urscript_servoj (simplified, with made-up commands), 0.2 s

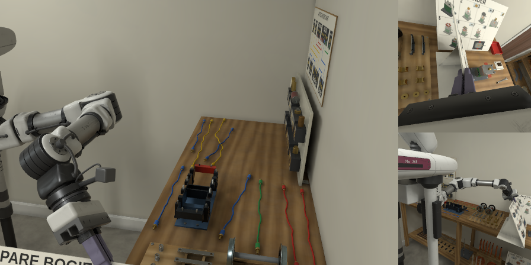R joints -7 107 85 94 115 68 -104, 777 -434 280, 64 -39 -66, -3 -87 49, 3. Torso joints 684. Base. Camera 979 -883 717, -13 92 -37, 99 16 4
servoj([-0.1301, 1.8715, 1.4838, 1.6323, 1.9995, 1.1877, -1.8118])
rq_move(249)
set_torso([0.684])
set_base([0.000, 0.000, 0.0000])

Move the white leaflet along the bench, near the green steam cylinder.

servoj([-0.1361, 1.8472, 1.5029, 1.6505, 2.0268, 1.1727, -1.8304])
rq_move(255)
